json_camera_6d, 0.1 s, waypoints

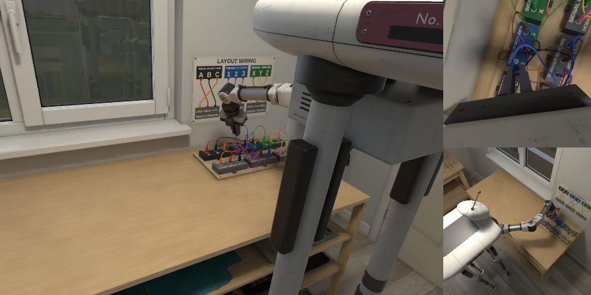R 67 -72 1346, 18 64 75, 86 26 -43, 11. Base. Camera 616, 7 -91 -41
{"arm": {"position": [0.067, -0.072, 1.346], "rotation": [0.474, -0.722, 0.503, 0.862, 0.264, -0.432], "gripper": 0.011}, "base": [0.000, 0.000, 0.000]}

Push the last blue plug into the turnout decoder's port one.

{"arm": {"position": [0.068, -0.064, 1.365], "rotation": [0.459, -0.782, 0.421, 0.860, 0.271, -0.432], "gripper": 0.000}, "base": [0.000, 0.000, 0.000]}
